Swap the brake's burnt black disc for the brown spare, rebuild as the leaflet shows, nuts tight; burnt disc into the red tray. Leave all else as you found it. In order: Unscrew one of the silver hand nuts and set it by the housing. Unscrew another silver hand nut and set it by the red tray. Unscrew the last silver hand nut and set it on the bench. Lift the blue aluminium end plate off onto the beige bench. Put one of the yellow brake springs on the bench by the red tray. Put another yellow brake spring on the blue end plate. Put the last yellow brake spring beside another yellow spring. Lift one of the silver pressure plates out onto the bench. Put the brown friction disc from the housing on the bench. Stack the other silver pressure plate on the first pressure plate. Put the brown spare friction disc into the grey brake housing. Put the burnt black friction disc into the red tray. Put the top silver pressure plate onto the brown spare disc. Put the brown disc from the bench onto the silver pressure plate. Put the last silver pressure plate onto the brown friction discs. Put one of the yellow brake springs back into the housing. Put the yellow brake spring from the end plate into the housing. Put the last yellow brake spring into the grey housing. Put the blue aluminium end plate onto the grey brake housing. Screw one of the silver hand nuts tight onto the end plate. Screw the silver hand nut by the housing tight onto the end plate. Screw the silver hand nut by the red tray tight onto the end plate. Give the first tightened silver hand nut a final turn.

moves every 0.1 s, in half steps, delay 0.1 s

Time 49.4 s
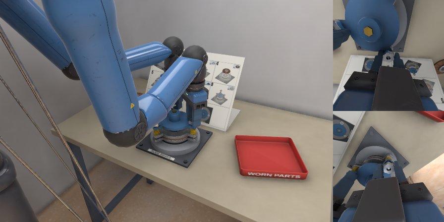C531 R515621424500600500535500406033e469577360 L500621453500600500423500564033e423566431

R498500499500498500490
hold
hold
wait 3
R499500497500454500500 L500500500500454500500
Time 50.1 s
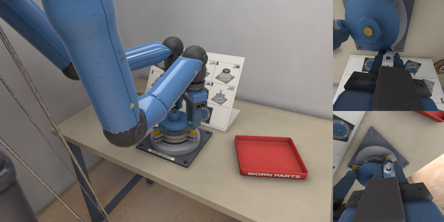C531 R515621424500600500535500406033e469577360 L500621453500600500423500564033e423566431

R499500497500408500500 L500498500500408500500
R499500497500390500500 L500498500500392500500
R499500497500388500500 L500498500500390500500
R499500497500388500500 L500498500500390500500
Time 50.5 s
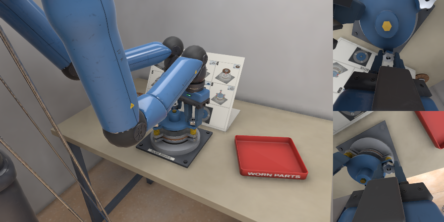C531 R515621424500600500579500438033e469577360 L500621453500600500401500515033e423566431

R499500497500390500500 L500498500500390500500
R499500497500390500500 L500498500500390500500
R501500498500388500500 L500498500500390500500
R501500498500388500500 L500498500500390500500
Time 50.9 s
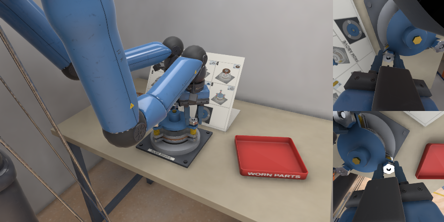C531 R515621424500600500599500516033e469577360 L499621453500600500423500436033e423566431

R501500498500388500500 L500498500500390500500
R501500498500388500500 L502498501500390500500
R501500498500388500500 L502498501500390500500
R501500498500388500500 L502498501500390500500
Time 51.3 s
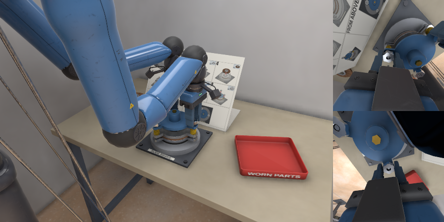C531 R515621424500600500553500585033e469577360 L499621453500600500496500400033e423566431

R501500498500390500500 L502498501500390500500
R501500498500390500500 L502498501500390500500
R503500499500396500512 L502498501500398500512
R503500499500434500500 L502500501500436500500
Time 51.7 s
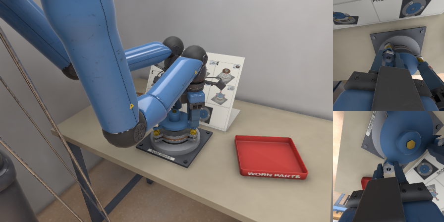C531 R515621424500600500473500596033e469577360 L499621453500600500572500430033e423566431

hold
hold
hold
L500500500
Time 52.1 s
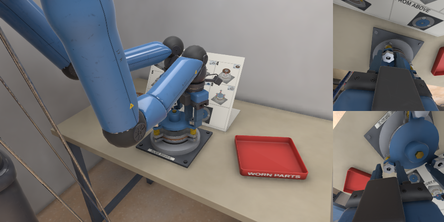C531 R515621424500600500447500584045e469577360 L500621453500600500588500453044e423566431

R500498500500508500500 L498500499500508500500
R498498499500550500500 L498498499500550500500
R498498499500594500500 L498498499500594500500
R498500499500614500500 L500500500500614500500
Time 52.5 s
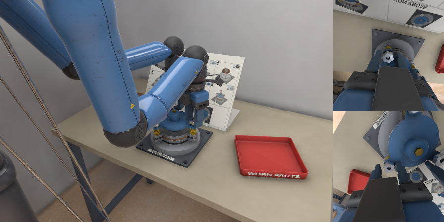C531 R515621424500600500461500592045e469577360 L500621453500600500580500439045e423566431

R500500500500616500500 L500500500500618500500
R500500500498616499500 L500500500500618500500
R500500500498618499500 L498500499500618500500
R499500502500618500500 L498500499500616500500
